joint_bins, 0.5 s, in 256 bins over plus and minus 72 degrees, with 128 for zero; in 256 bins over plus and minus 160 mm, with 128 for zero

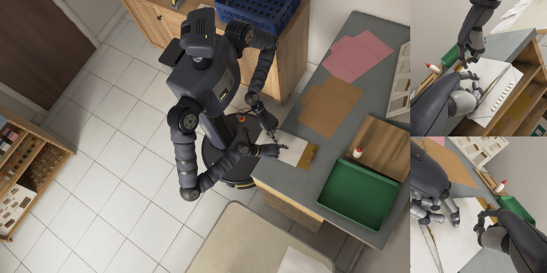R joints 27 46 -81 121 -9 -48 61, 368 -62 816, 17 12 -98, 79 57 21, 0, tips 33 78 95, 29 109 122, 6 40 64, -10 38 58, -22 37 54. L joints 5 35 -77 122 -34 -63 69, 291 27 795, 21 -10 -97, -90 36 -24, 0, tips 32 -78 95, 29 -111 121, 5 -40 64, -10 -38 58, -22 -38 54. Torso joints 769. Base. Camera 717 -478 2454, -40 18 -90, 81 53 -25

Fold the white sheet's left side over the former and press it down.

130 123 128 115 131 138 124 0 128 128 128 128 128 128 128 128 128 128 128 128 128 128 128 128 128 128 128 128 128 128 0 128 128 128 128 129 128 128 128 128 128 128 128 128 128 128 128 128 128 128
